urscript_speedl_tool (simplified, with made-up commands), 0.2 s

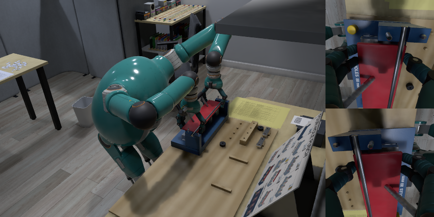R 73 740 1049, 0 100 1, -84 0 54, 72, tips 0 -47 145, 12 42 146, -12 42 147. L 201 741 1248, 0 100 0, 84 -1 -54, 72, tips 0 47 145, 12 -42 147, -12 -42 147. Base. Camera 852, -4 52 86, 100 7 0

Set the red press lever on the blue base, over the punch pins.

right: speedl(in_tool([-0.002, -0.001, 0.002, 0.00, 0.00, 0.00]), a=5)
right: rq_move(101)
right: set_thumb([0.000, -0.017, 0.000])
right: set_index([0.000, 0.013, 0.000])
right: set_middle([0.000, 0.013, 0.000])
left: speedl(in_tool([-0.003, 0.001, 0.002, 0.00, 0.00, 0.00]), a=5)
left: rq_move(99)
left: set_thumb([0.000, 0.018, 0.000])
left: set_index([0.000, -0.017, 0.000])
left: set_middle([0.000, -0.017, 0.000])
set_base([0.000, 0.000, 0.00])
